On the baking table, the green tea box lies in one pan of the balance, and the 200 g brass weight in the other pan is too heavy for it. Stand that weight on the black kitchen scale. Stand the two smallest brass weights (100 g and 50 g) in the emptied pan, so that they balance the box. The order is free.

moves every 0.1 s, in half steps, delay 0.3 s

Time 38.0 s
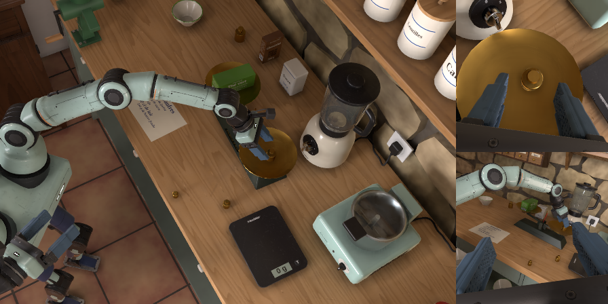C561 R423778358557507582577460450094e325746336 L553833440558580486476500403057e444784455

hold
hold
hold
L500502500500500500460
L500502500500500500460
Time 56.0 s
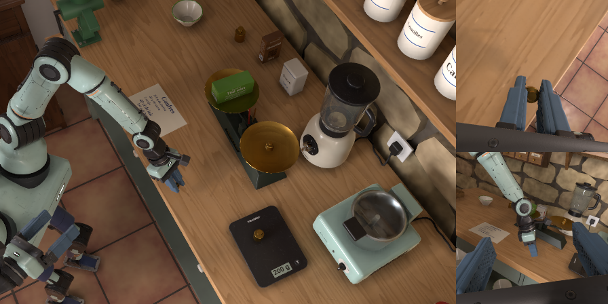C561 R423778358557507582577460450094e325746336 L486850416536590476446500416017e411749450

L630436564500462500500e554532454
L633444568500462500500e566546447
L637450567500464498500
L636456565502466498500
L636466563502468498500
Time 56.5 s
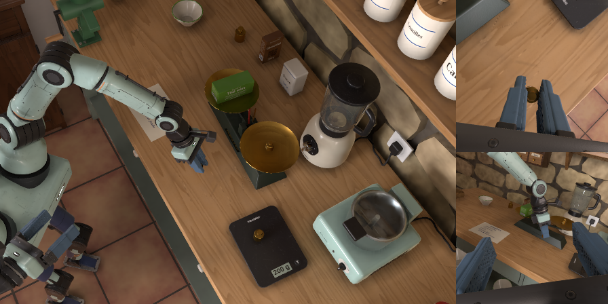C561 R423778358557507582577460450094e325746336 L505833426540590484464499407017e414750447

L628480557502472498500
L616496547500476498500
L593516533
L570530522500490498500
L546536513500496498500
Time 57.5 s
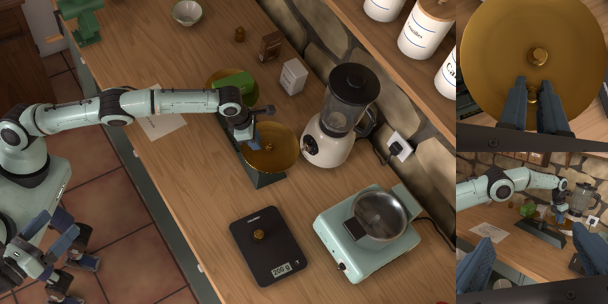C561 R423778358557507582577460450094e325746336 L545830444543590497493500400017e445785442

hold
L500500500500500500524
L498496500
L492480502
L480460502
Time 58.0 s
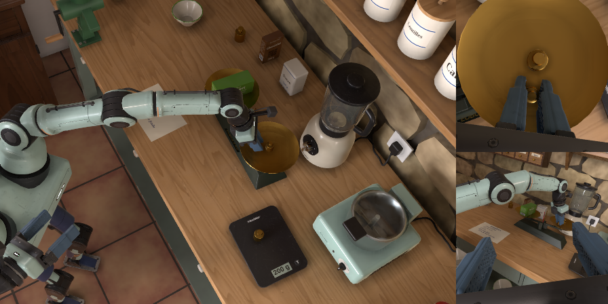C561 R423778358557507582577460450094e325746336 L546832443543590497493500400020e446787442

L458434503
L433416502
L406412501
L386418502500500498500
L378432501e376370502
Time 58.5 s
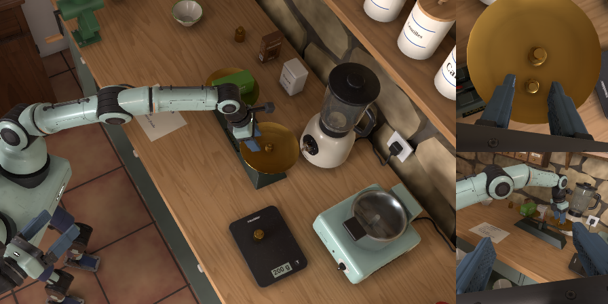C561 R423778358557507582577460450094e325746336 L542826444544590497493500400041e443782442

L380444503e379392497
L398458501500500500500e400422492
L423470502e425446493
L451484502e454470495
L476492501
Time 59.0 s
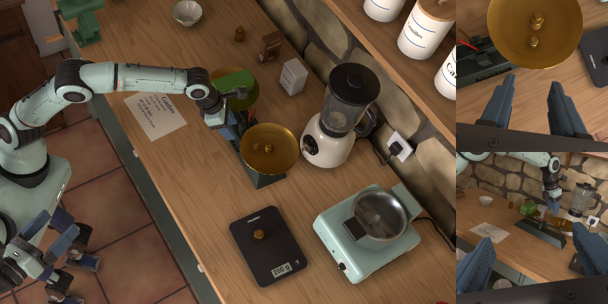C561 R423778358556507582577460450094e326746336 L521811444545589497493500400041e423757441

hold
hold
hold
hold
hold
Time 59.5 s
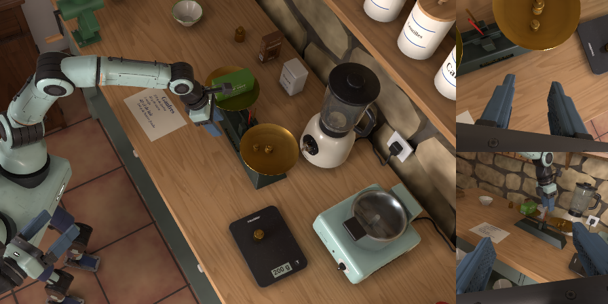C561 R423778358556507582577460450094e326746336 L513808444545589497493500400041e413750440

hold
hold
hold
hold
hold
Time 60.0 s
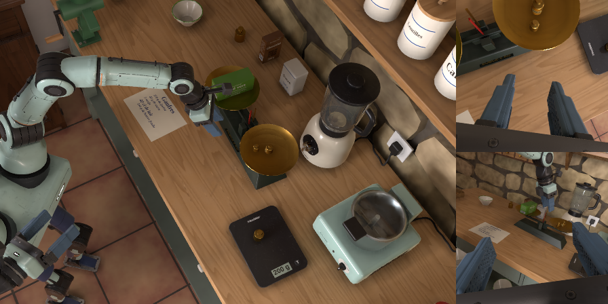C561 R423778358557507582577460450094e325746336 L513808444545589497493500400041e413750440

hold
hold
hold
hold
hold
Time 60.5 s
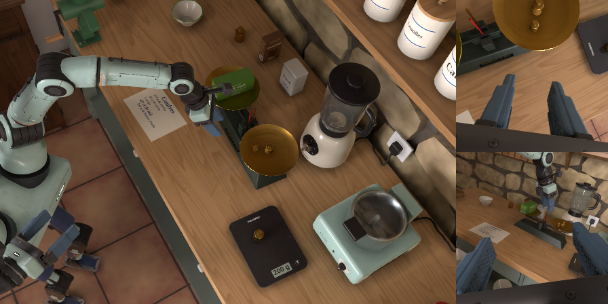C561 R423778358557507582577460450094e325746336 L513808444545589497493500400041e413750440

hold
hold
hold
hold
hold
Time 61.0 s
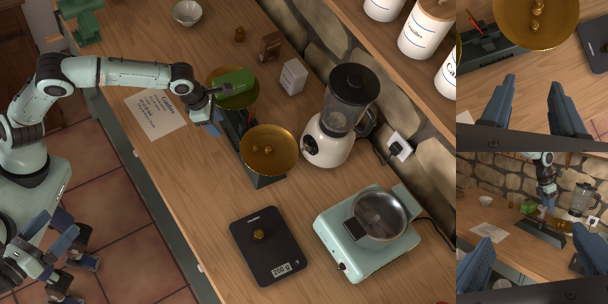C561 R423778358557507582577460450094e325746336 L513808444545589497493500400041e413750440

done
